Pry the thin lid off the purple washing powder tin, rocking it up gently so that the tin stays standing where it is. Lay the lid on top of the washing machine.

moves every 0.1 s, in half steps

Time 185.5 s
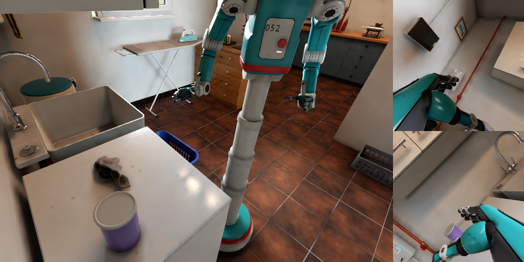C537 R493587423506483402400506493063t510492581i514569582m503570583r492570580l481569568e521548478 L590577404405486473469532590063t510508581i514431582m503430583r492430580l481431568e626553463

hold
R501500498e511502501 L501500498
Re527506500
Re537510498
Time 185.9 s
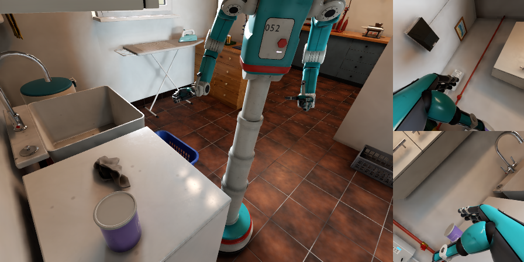C537 R493587422506483402400506493063t510492581i514569582m503570583r492570580l481569568e523549478 L590577404405486473469532590063t510508581i514431582m503430583r492430580l481431568e626553463

Re538510494
R498490490504500502500t500504501i500496501m500498500r500495500l500497502e534506498 L494496495498500495500
R490470466510502503500t500510502i500495501m500497500e523496507 L475484479490500484500
R481452447515504505500t500502500i500499500m500498500r500498500l500499501e516490512 L459474465485500475500
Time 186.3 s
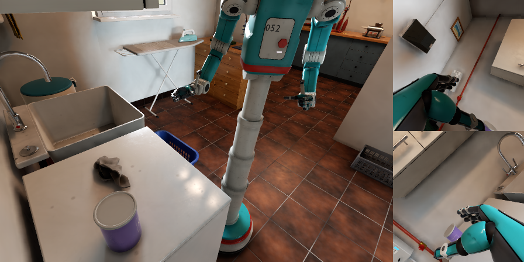C537 R491583418505488401400505494058t510498583i514565583m503568583r492566580l481566569e530550478 L586575401404492473472538588063t510508581i514431582m503430583r492430580l481431568e626553463

R478442439519504507500t500509501i500496501m500497500r500499500l500499501e513494506 L455470461483498470500
R481442438519502507500t501523499i500487501m500493500e514502498 L455470461483498470500
R481442438519502507500t500502500i500498500m500499500 L455470461483500470500
R481442438519502507500t500492499i500503499m500499500 L454472462483500470500
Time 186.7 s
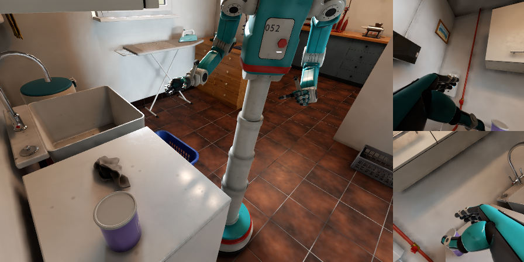C537 R487570404503502400400501497043t510509583i514559584m503564583r492565580l481565569e533550478 L576570392404510472482554582063t510508581i514431582m503430583r492430580l481431568e624555460

R483444439518504509500m500502500 L454470462482500469500
R483444439518504509500 L455470461482498469500
R483444439519502507500 L455470461482498472500
R483444439518502504500e481530442 L454472462482500472500
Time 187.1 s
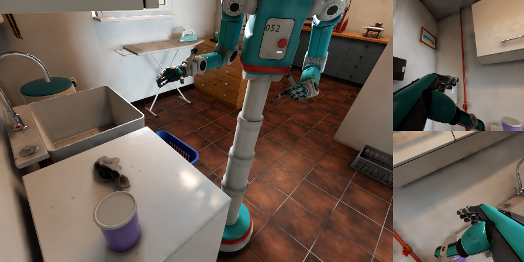C537 R483559391501516401400495498057t510497582i514564583m503565583r492565580l481565569e535556468 L566564384409527469495567574063t510508581i514431582m503430583r492430580l481431568e624558452

R480444440517504506500e465526439 L455472465483500470500
R479442441519504507500 L455470465483500470500
R482442440519504507500e448516428 L453470464483500470500
R482442440519502507500e432504430 L453470464483500470500
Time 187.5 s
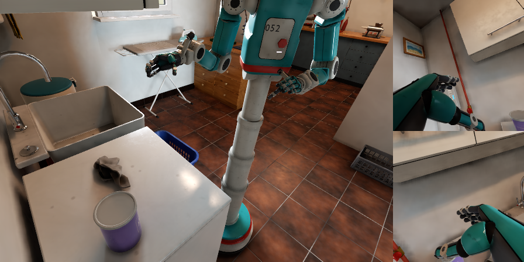C537 R478547378497529404400490500057t510497582i514564583m503565583r492565580l481565569e526561454 L556558376417543465511575565063t510508581i514431582m503430583r492430580l481431568e625559437

R482444440517502506500e426494427 L455470465482498472500
R481444442517504506500e434486420 L454470467481498471500
R483442443518504509500e441478414 L456472468482500469500
R484442441518502509500 L456472466483500470500
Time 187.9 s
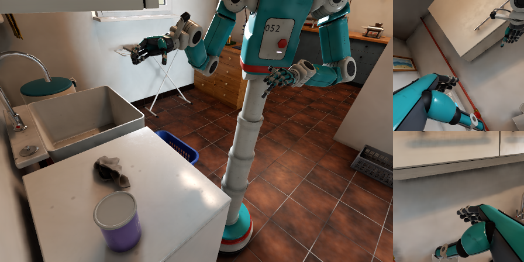C537 R474535364493541409401485501057t510497582i514564583m503565583r492565580l481565569e511559437 L546552368428555458528579555063t510508581i514431582m503430583r492430580l481431568e625555417

R484442441519502507500 L456470466483498470500
R483440443519504507500 L454468467483500470500
R485440444517504506500 L454470467482500469500
R489450453514502507500 L462474473485500475500
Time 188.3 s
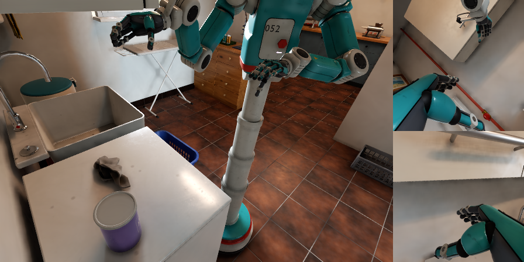C537 R469524351488553416402481501057t510497582i514564583m503565583r492565580l481565569e503548419 L535547359441564450545577545063t510508581i514431582m503430583r492430580l481431568e617546400

R496472476 L482484487491500487500
R501490498502500501500
hold
hold
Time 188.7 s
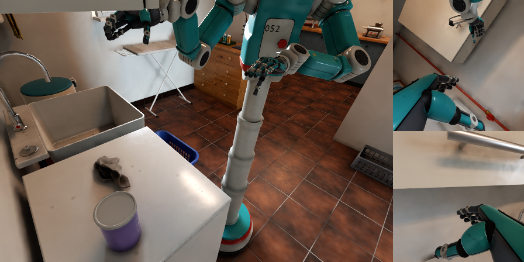C537 R469521350488555417402480501057t510497582i514564583m503565583r492565580l481565569e501545415 L534546358444564448548577543063t510508581i514431582m503430583r492430580l481431568e615544397

hold
hold
R504498502
L505498504
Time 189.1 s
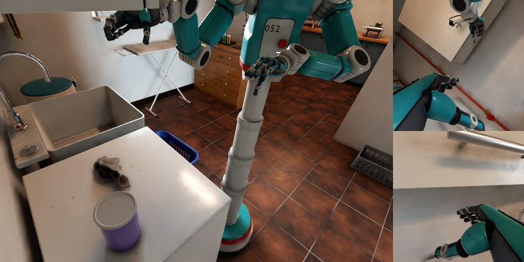C537 R469522350488555417402480501057t510497582i514564583m503565583r492565580l481565569e501545415 L534546358444564448548576543063t510508581i514431582m503430583r492430580l481431568e615544397

hold
R505498504
hold
hold
R503502504 L502502501
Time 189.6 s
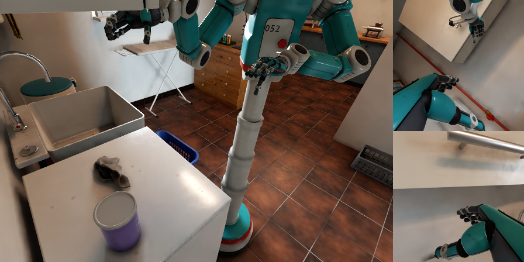C537 R469521350488555417402480501057t510497582i514564583m503565583r492565580l481565569e502545415 L534546358444564448548577543063t510508581i514431582m503430583r492430580l481431568e615544397

R503506504e504508495 L501508503e495512502
R503514504e511518492 L503514504e495524506
R505522504e512526488 L503520504e494534508
R505528503e512532488 L503528504e492540507
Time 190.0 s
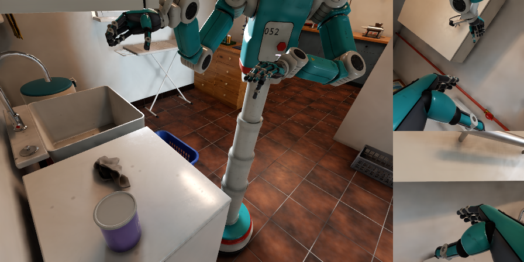C537 R469525350488555417402480501057t510497582i514564583m503565583r492565580l481565569e503549415 L534549358444564448548577543063t510508581i514431582m503430583r492430580l481431568e614549399

R504534502e511538487 L503536504e493546505
R503540504e511542490 L503542504e495550506
R503546504e512546493 L504548502e493552510
R503550504e513548495 L504550502e493554510
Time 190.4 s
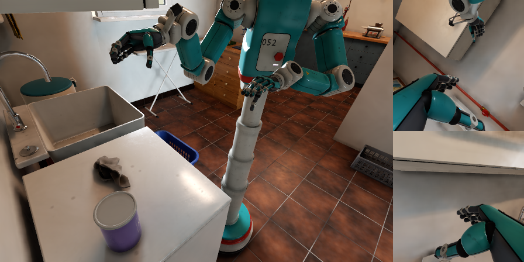C537 R469534350488555417402480501057t510497582i514564583m503565583r492565580l481565569e506558413 L534558358444564448548577543063t510508581i514431582m503430583r492430580l481431568e613560401

R503548504e510546494 L503546504e494552508
R503544504e508544493 L503544504e494548504
R503540504e506542492 L503542504e495546502
R504540502e505542494 L503540504e496544500
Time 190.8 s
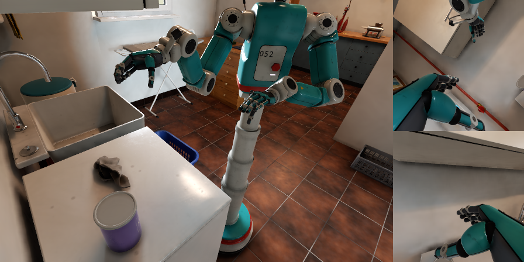C537 R469544350488555417402480501057t510497582i514564583m503565583r492565580l481565569e508568412 L534568358444564448548577543063t510508581i514431582m503430583r492430580l481431568e612571403

R504540502e505542494 L503540504e496544500
R503542504e507542495 L503542504e495546502
R503540504e505542494 L503540504e496544500
R503540504e505542494 L504540502e496544500
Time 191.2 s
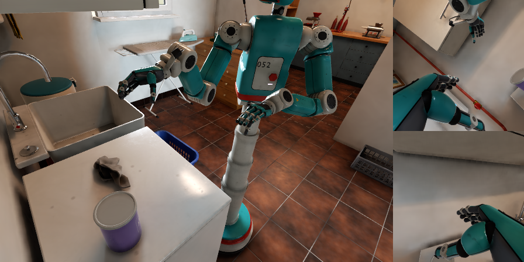C537 R469553350488555417402480501057t510497582i514564583m503565583r492565580l481565569e509577412 L534578358444564448548577543063t510508581i514431582m503430583r492430580l481431568e612581403

R503538504e505540494 L502540501e496544500
R503538504e505540494 L501540503e496542500
R503538504e503540493 L503538504e496542498
R504540502e505542494 L503540504e497546501
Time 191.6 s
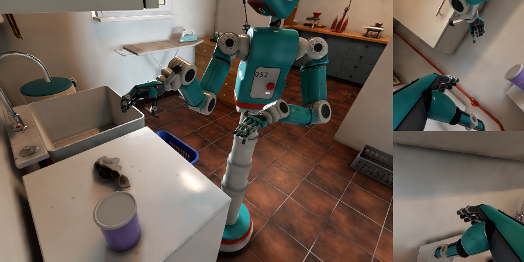C537 R469562350488555417402480501057t510497582i514564583m503565583r492565580l481565569e510587411 L534586358444564448548577543063t510508581i514431582m503430583r492430580l481431568e611590404

R504540502e505542494 L504540502e496546500
R503540504e503540493 L504540502502500501500e496544498
R503542504e505542494 L503542504e496544500
R503540504e505542494 L503542504e496544500
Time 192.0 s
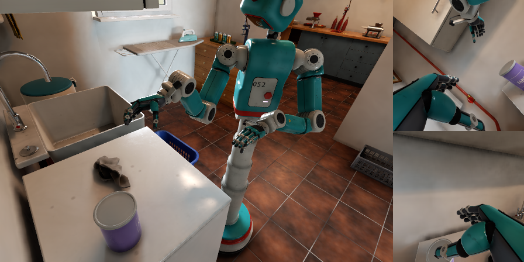C537 R469572350488555417402480501057t510497582i514564583m503565583r492565580l481565569e511596410 L534596358443565449547576544063t510508581i514431582m503430583r492430580l481431568e611600405

R503542504e505542494 L501542503e496544500
R503540504e503542493 L501540503e496544498
R504540502e503542493 L504542502e496546498
R502542501e503542493 L504542502e497546501
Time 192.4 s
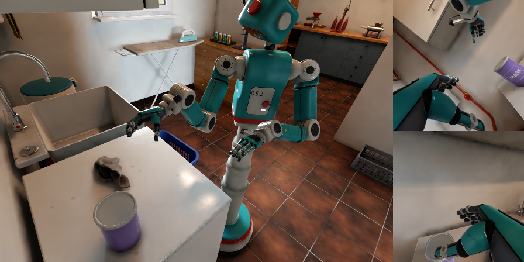C537 R469581350488555417402480501057t510497582i514564583m503565583r492565580l481565569e512605409 L534605358444565449547576544063t510508581i514431582m503430583r492430580l481431568e610610405

R501540503e503540493 L503540504e496544498
R503538504e503540493 L503538504e496544498
R503542504e505542494 L501542503e496546500
R503542504e505542494 L501542503e496546500
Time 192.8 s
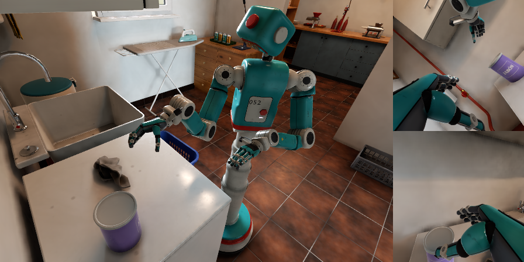C537 R469590350488555417402480501057t510497582i514564583m503565583r492565580l481565569e513615408 L534614358443565449547576544063t510508581i514431582m503430583r492430580l481431568e610620405

R503542504e505542494 L503542504e496544500
R504538502e503540493 L504538502e498544499
R504538502e504540491 L502540501e496544498
R501540503e506542492 L502542501e496546500
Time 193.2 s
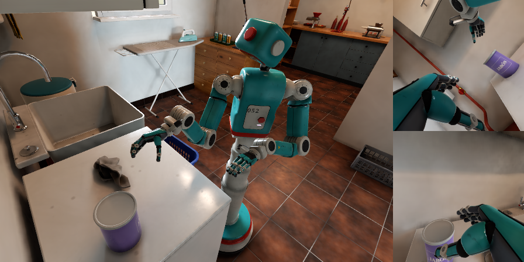C537 R469599350488555417402480501057t510497582i514564583m503565583r492565580l481565569e513624407 L534623358443565449547576544063t510508581i514431582m503430583r492430580l481431568e609630406

R501540503e506542492 L503542504e496546500
R503538504e506542492 L503540504e496546500
R503536504e505540489 L503536504e496544498
R504530502e504536487 L501530503e495542496
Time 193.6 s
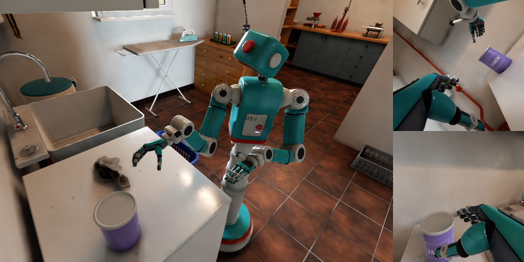C537 R469608350488555417402480501057t510497582i514564583m503565583r492565580l481565569e515633405 L534632358443565449547576544063t510508581i514431582m503430583r492430580l481431568e609640407

R504522502e504528487 L501522503e494536495
R503516504e505518489 L502514501e494524499
R501508503e507508495 L504508502e496512503
R503502504e506502496 L503504504
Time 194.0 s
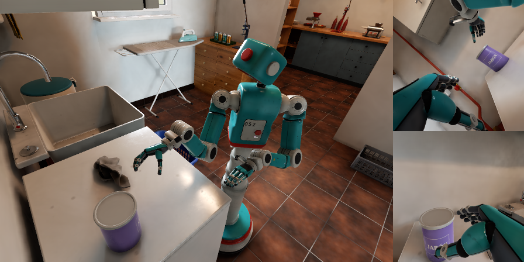C537 R469611350488555417402480501057t510497582i514564583m503565583r492565580l481565569e516638403 L534635358443565449547576544063t510508581i514431582m503430583r492430580l481431568e607646407

R503500504
hold
hold
hold
R482502472e481486493
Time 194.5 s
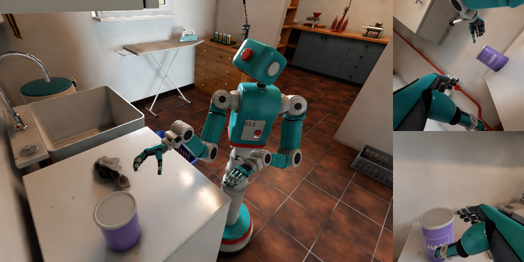C537 R469611350488555417402480501057t510497582i514564583m503565583r492565580l481565569e516638403 L534636358443565449547576544063t510508581i514431582m503430583r492430580l481431568e607646407

R461506442
R451508430
R451508430
R459506438499500502500
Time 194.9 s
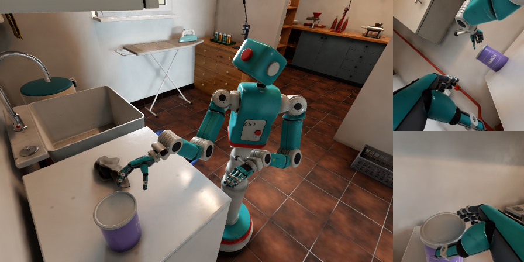C537 R459613336488555417402480501058t510497582i514564583m503565583r492565580l481565569e510630398 L534636358443565449547576544063t510508581i514431582m503430583r492430580l481431568e607646407

R463508447
R469508454
R473508463
R485504480
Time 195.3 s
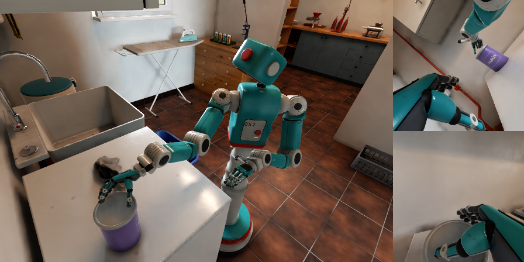C537 R452616325488555417402479501058t510497582i514564583m503565583r492565580l481565569e506619394 L534636358443565449547576544063t510508581i514431582m503430583r492430580l481431568e607646407

hold
hold
hold
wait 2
R504496506
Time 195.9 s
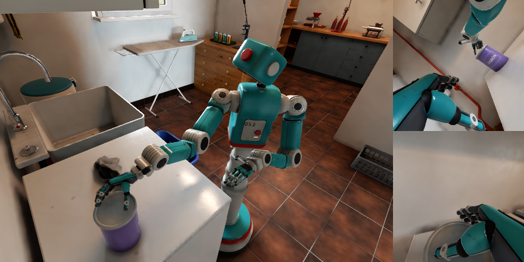C537 R451616324488555417402479501058t510497582i514564583m503565583r492565580l481565569e505617393 L534636358443565449547576544063t510508581i514431582m503430583r492430580l481431568e607646407

R505496509
hold
hold
hold
R505500504501500503500
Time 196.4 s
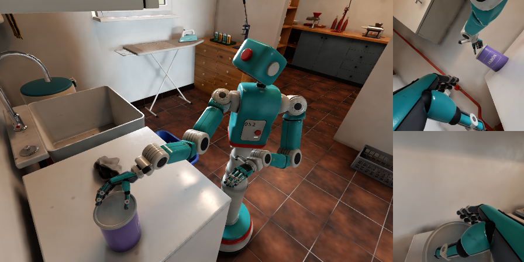C537 R451616324488555417402479501058t510497582i514564583m503565583r492565580l481565569e505618394 L534636358443565449547576544063t510508581i514431582m503430583r492430580l481431568e607646407

R507504503502500505500
R507506503502500505500
R505506504
R505506504
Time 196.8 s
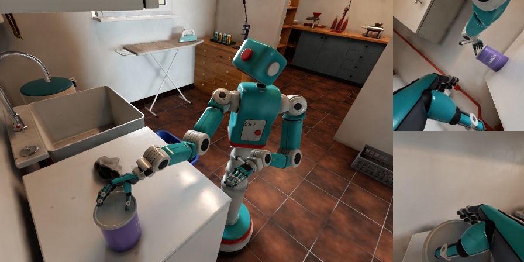C537 R452617324486555418403476501058t510497582i514564583m503565583r492565580l481565569e506619394 L534636358443565449547576544063t510508581i514431582m503430583r492430580l481431568e607646407

R503506504
R503506504
R505504504
R505504504
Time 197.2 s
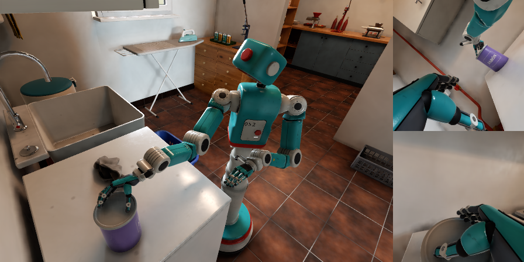C537 R452618324486555418403476501057t511498582i514564583m503565583r492565580l481565569e506620394 L534636358443565449547576544063t510508581i514431582m503430583r492430580l481431568e607646407

R503506504
R503496504t497499500
hold
Rt495499499
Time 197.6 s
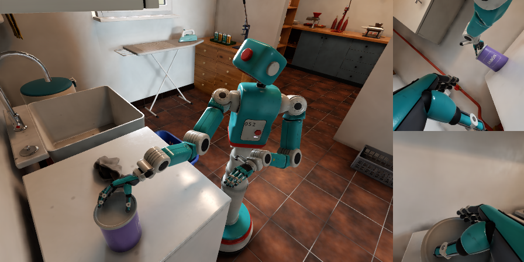C537 R452618324486555418403477501058t511497583i514564583m503565583r492565580l482565569e506620394 L534636358443565449547576544063t510508581i514431582m503430583r492430580l481431568e607646407

hold
hold
hold
R503500504
R502500505499500497500
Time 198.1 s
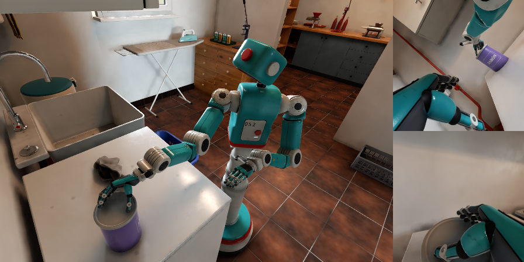C537 R452618324486555418403477501058t511497582i514564583m503565583r492565580l481565569e506620394 L534636358443565449547576544063t510508581i514431582m503430583r492430580l481431568e607646407

R504502506t496499500
R505500507498500499500
R513500511t495499500
R522500515
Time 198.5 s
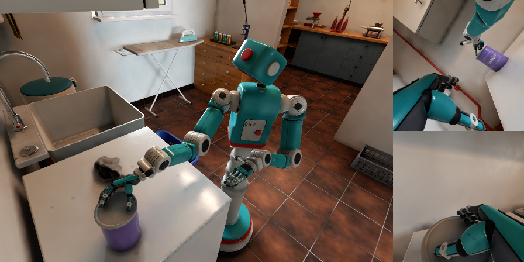C537 R452619325487554417402478501056t512498583i514564583m503565583r492565580l482566569e506621395 L534636358443565449547576544063t510508581i514431582m503430583r492430580l481431568e607646407

R528500520t494498499
R537502524t494497498
R544502528t494497498l499498501
R551500533t493496498
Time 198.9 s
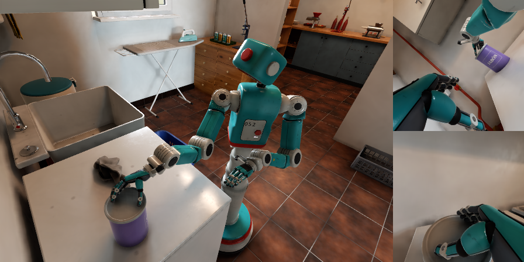C537 R459619329487554417402478501056t511499582i514564583m503565583r492566580l483566569e511629397 L534636358443565449547576544063t510508581i514431582m503430583r492430580l481431568e607646407

R554500535l498498501
R558502537t493496499l498498501
R560502537l498498501
R562502538
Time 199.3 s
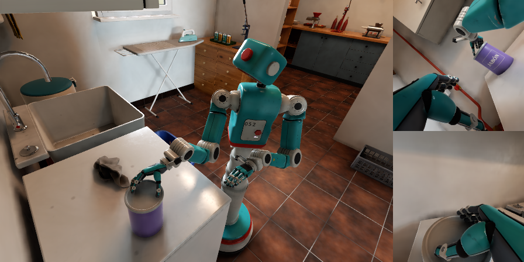C537 R471618337487554417403478501057t511498582i514564583m503565583r492566580l483566569e519636400 L534636358443565449547576544063t510508581i514431582m503430583r492430580l481431568e607646407

R559502539
R558502537t493496498l497498501
R554500535
R549500532t492495498l497497501
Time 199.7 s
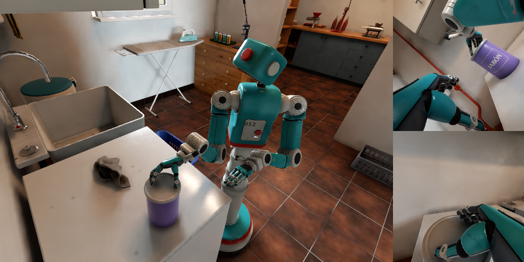C537 R483618344487554417402478501057t510498582i514564583m503565583r492565580l482565569e527642404 L534636358443565449547576544063t510508581i514431582m503430583r492430580l481431568e607646407

R544502528
R537502524
R529502518l497499500
R520502514t493497499l497500500
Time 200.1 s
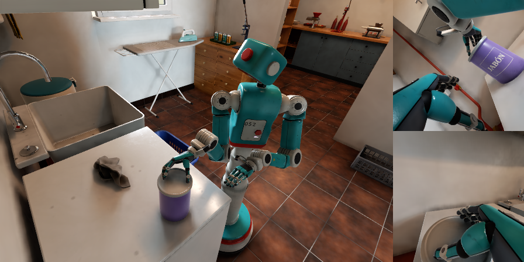C537 R490618349487554417402478501059t510496582i514564583m503565583r492565580l482564569e532644407 L534636358443565449547576544063t510508581i514431582m503430583r492430580l481431568e607646407

R514502509
Rl498496502
Rt494497498
Rt498504500i500497500m500498500l499498501
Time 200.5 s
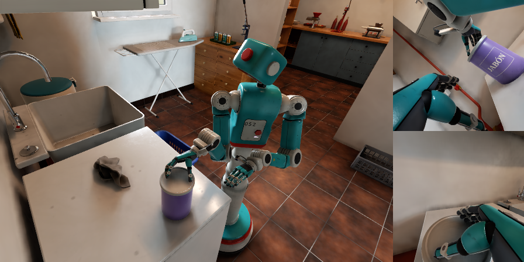C537 R492618350487554417403478501058t510496582i514564583m503565583r492565580l482565569e534644408 L534636358443565449547576544063t510508581i514431582m503430583r492430580l481431568e607646407

Rt500512502i500494501m500496500l499500500
R501500503t500522500i500488501m500493500r500493500l500495502
R497494501t501534494i500482499m500489499r500492500l500495502e489498495
R494486499t503538487i499479497m500489499e477494491 L501500503
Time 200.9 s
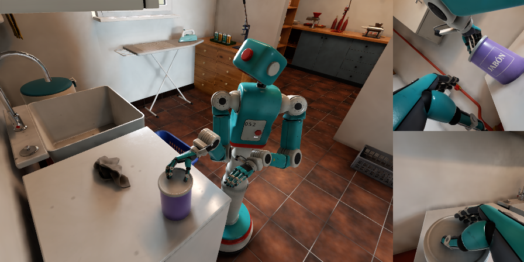C537 R491618349487555417402478501027t511518583i514552584m503558583r492560580l482561571e533644408 L534636358443565449547576544063t510508581i514431582m503430583r492430580l481431568e607646407

R491476496499500497500t499492499i500501499m500496500r500494500l500495501e468488484 L498502499500502500500
R487472498t498475503i500511500m500502501r500498500l500498501e464484483 L495504496500504500500
R491482500499500497500e477490489
hold
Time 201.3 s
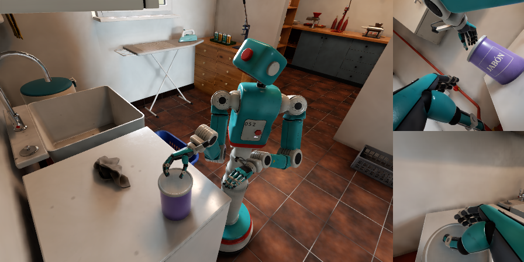C537 R489614348488555417402480501034t510511582i514554583m503555583r492556580l482558572e527642405 L533636357443565450548576543063t510508581i514431582m503430583r492430580l481431568e607646406

R503496504500500500500t500495500
hold
hold
R482496514501498485500e478492494 L496502498500502500500
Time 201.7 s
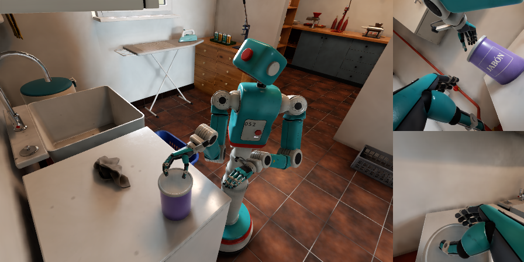C537 R489614349488555417402480501040t510506582i514556583m503556583r492556580l482558572e527642405 L534636358443565450548576543063t510508581i514431582m503430583r492430580l481431568e607646406

R464492525500494471500e456484490 L494506495500506500500
R456490528499494464500e445480489 L490506493500508500500
R456490528499494464500e447476490 L490506493500508500500
R457490530501494465500e455474487 L492506494500506500500
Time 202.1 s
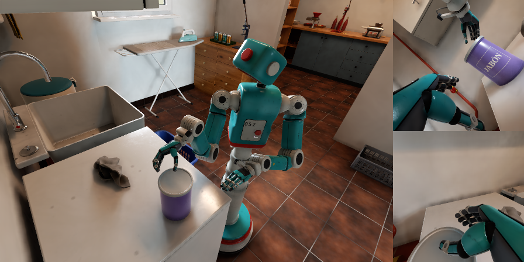C537 R480612354505556417400504497040t510506582i514556583m503556583r492556580l482558572e516638403 L531638356440565453550576541063t510508581i514431582m503430583r492430580l481431568e607644403

R459492531501494465500e463470485 L492506494499506502500
R459492529499492464500e465468485 L492506494499508502500
R461494526499492464500 L492506494500508500500
R467500522501494465500 L494506495500506500500
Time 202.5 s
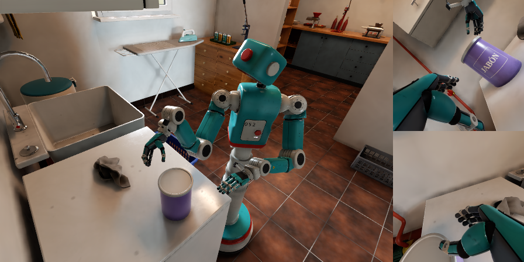C537 R472611359524552418405530491040t510506582i514556583m503556583r492556580l482558572e508632401 L529640354438565456552576538063t510508581i514431582m503430583r492430580l481431568e607642400

R476510517501494465500 L495504496500504500500
R485518513501494465500 L495504497500504500500
R489522508501494465500e480492508 L495504497498504499500
R490524506501494465500e469502527 L496502498498504499500
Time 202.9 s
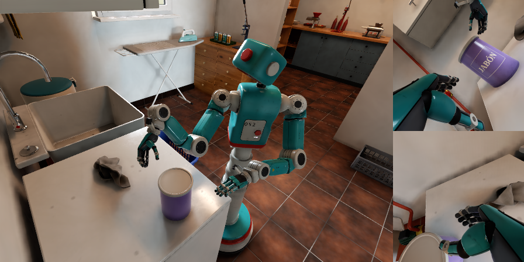C537 R468615362541544420417554487040t510506582i514556583m503556583r492556580l482558572e504628401 L527641353437565458554576536063t510508581i514431582m503430583r492430580l481431568e606641398

R490526506499494464500e467506533 L496502498500504500500
R492526507499494464500e474504527 L496504498500504500500
R492526507501494465500e477498520 L497502496499504502500
R492526507501494465500e481496517 L497502496499504502500
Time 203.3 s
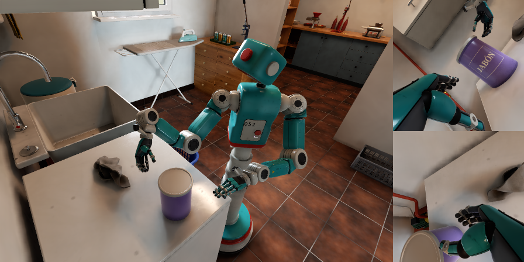C537 R466620363555531422435574484040t510506582i514556583m503556583r492556580l482558572e498629407 L526642352435564459555577534063t510508581i514431582m503430583r492430580l481431568e606639396

R492526507501494465500e481494516 L496504498500504500500
R493526505501494465500e483492512 L496504498500504500500
R493526505499494464500e484488510 L496502498500504500500
R495526506499492464500e481486513 L495502497500504500500
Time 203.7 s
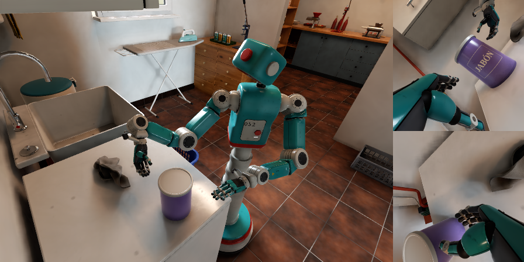C537 R464626364564515425458589482040t510506582i514556583m503556583r492556580l482558572e494628410 L525643351434564461556576532063t510508581i514431582m503430583r492430580l481431568e605637395

R495526506500492467500e477486516 L495502497
R492526507500494467500e473482518 L496502498500504500500
R495524506500494467500e474478517 L499502497
R499514506501496479500 L501502498500502500500
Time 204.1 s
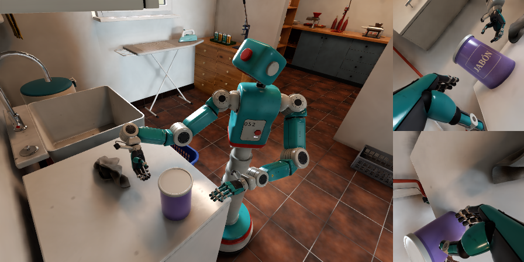C537 R462631365570498429483596480040t510506582i514556583m503556583r492556580l482558572e489624414 L523644350433564463556576531063t510508581i514431582m503430583r492430580l481431568e604635393

hold
hold
L503498504
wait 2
R504498502 L502498505
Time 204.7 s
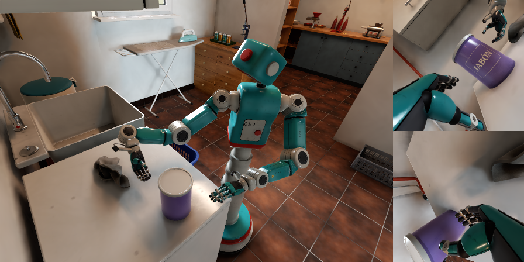C537 R462632365570496429486597480040t510506582i514556583m503556583r492556580l482558572e489624414 L523644350433564463557576531063t510508581i514431582m503430583r492430580l481431568e604635393

L501498507
hold
hold
hold
R524498483e512510494 L475498492
